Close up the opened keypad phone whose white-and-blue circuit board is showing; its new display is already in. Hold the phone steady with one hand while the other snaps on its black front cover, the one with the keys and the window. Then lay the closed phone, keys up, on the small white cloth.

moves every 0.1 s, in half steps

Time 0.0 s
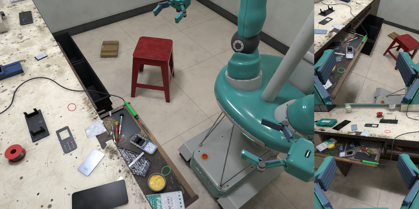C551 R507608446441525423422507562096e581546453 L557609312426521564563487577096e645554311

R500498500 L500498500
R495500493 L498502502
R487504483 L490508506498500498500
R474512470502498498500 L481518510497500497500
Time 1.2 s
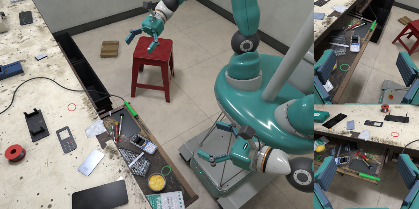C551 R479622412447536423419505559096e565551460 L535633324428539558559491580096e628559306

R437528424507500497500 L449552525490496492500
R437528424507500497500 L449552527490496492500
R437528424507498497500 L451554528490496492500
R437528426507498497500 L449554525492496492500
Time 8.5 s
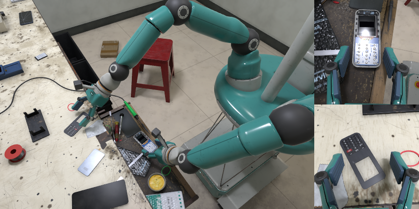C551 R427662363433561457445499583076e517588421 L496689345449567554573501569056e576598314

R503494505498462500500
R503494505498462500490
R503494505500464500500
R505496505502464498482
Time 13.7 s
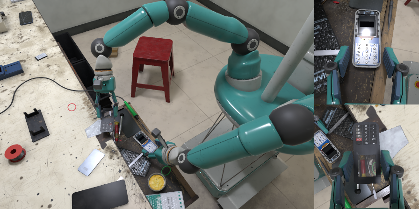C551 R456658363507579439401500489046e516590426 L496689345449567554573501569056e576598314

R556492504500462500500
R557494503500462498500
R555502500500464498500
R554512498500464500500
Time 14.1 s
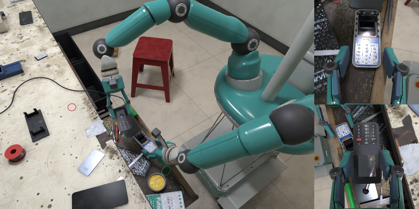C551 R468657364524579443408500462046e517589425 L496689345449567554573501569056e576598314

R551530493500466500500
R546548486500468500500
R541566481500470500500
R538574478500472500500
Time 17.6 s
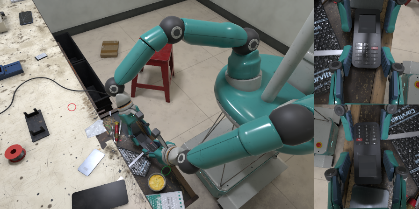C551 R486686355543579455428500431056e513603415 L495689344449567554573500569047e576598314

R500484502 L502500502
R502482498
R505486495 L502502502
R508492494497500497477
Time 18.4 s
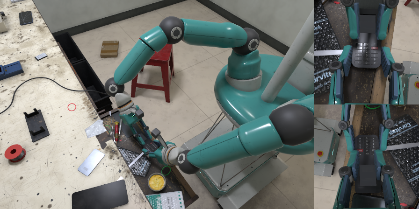C551 R489683352548572449428499431022e513603415 L495689344449567554573500569047e576598314

hold
R502498500498500498500
hold
hold
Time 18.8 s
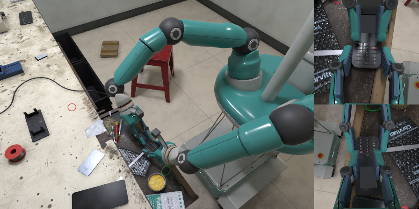C551 R489683352549571449428500431022e512604415 L495689344449567554573500569047e576598314

hold
R500498500
R500500500
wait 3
R502502500
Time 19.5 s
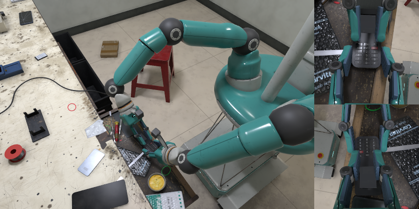C551 R489684351549571449428500431022e512604415 L495689344449567554573500569047e576598314

R502508500
R500512500
R500512500
R500516500
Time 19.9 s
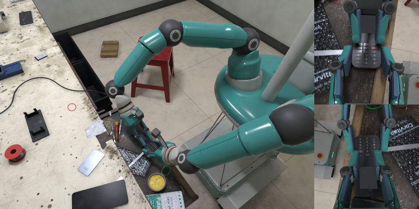C551 R489685351549570448428500431022e512606414 L495689344449567554573501569047e576598314

R500522500
R500526500
R500528500
R500528500
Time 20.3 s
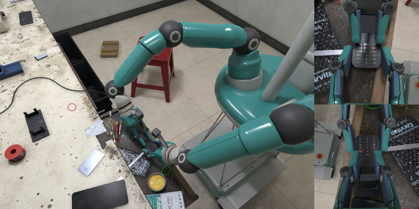C551 R489686352549570448428500431022e512607414 L495689344448567553573501569047e575599314

hold
R500522500
R500514500
R500500500
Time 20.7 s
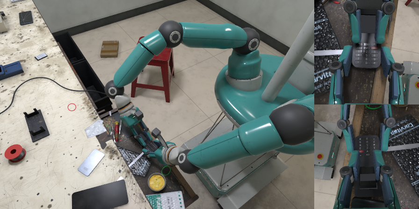C551 R489686352550570448428500431022e512607414 L495689344448567553573501569047e576599314

R500488500
R500480500
R502480500
R502488500
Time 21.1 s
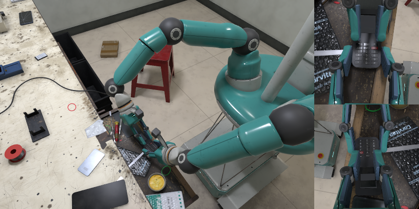C551 R489683351549571449428500431022e512604415 L495689344448567554573501569047e576598314

R500494500
hold
hold
R494488507 L502502500500500498490
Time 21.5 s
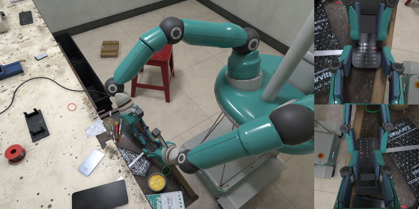C551 R489682351549571449428500431022e512603415 L495689344448567554573501569047e576598314

R486474515500500500512
R477456532
R473444547500500500527
R472436561
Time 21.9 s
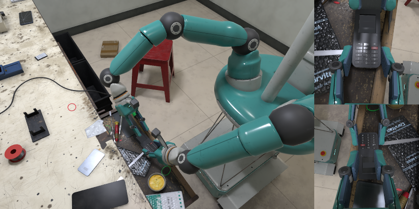C551 R485674358548571449428500431030e513600419 L495689344449567554573501569046e576598314

R471434573500500500533
R474434580
R475436583500500500514 L502500502
R476438581 L502496502
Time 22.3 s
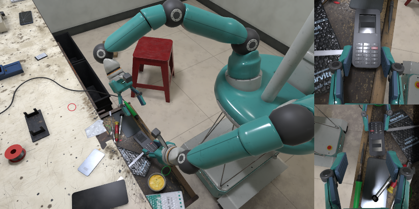C551 R478660375548571448427499431068e514593429 L495689344449567554573501569046e576598314

R477444575 L502488502
R485456556 L500476500
R492470537 L500470500
R496484516 L502472500
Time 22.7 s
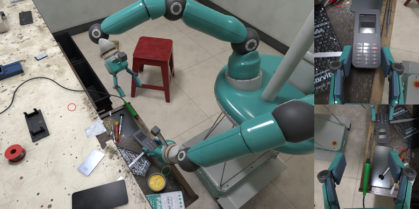C551 R474650388548571448427499431070e514592435 L495685345449567554573500569046e577596314

L502480500
L500490500
R502498500 L500494500
hold
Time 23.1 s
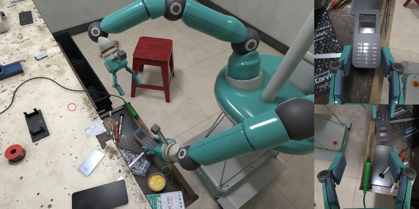C551 R474650388548571449427500431070e514592435 L495683345449567554573500569046e577594314

hold
L494484501500496500500
L485468503500490500500
L474444505500482502500
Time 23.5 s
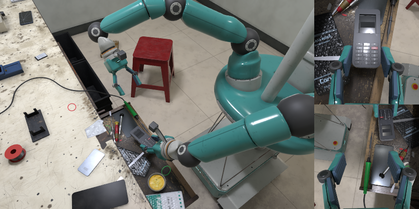C551 R474650388548571449427500431070e514592435 L493678345446567551569500573046e578592315

L464428506500474502500
L456418506500470500500
L449418507500470500500
L439434509500468502500
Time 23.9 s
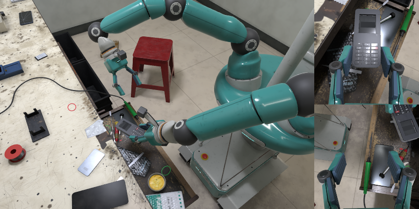C551 R474650388548571449427499431070e514592435 L482662346436567537551501586046e580583322

L428456510502468502500
L419478513502470500500
L413490511502470500500
L417500514502476502500
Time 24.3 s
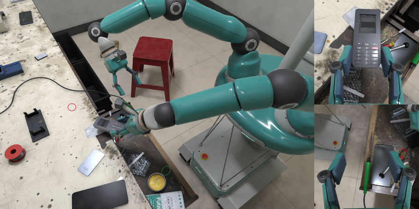C551 R474650388548571449427499431070e514592435 L464658349429567523531500595046e573589332

L423508515500482502500
L441516509500488502500
L460520505
L479518503
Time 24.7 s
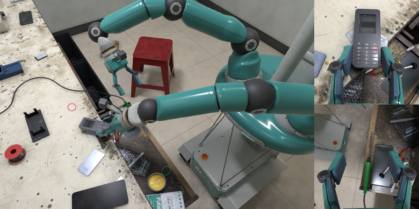C551 R474650388548571449427499431070e514592435 L452662351428567518524500597046e565604339

L493514503
L500508500
L502504498
hold
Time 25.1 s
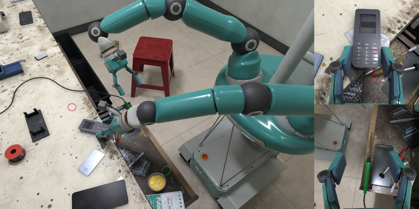C551 R474650388548571449427499431070e514592435 L452664351427566518524500597046e564607340

L502498500
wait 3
L500498500500500498518
hold
hold
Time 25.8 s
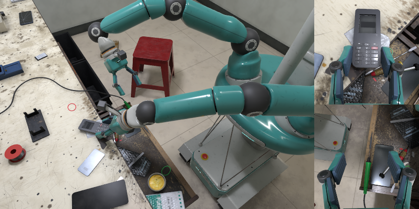C551 R474650388548571449427499431070e514592435 L452664350428567518524500597049e564608340

hold
hold
L502496502
hold
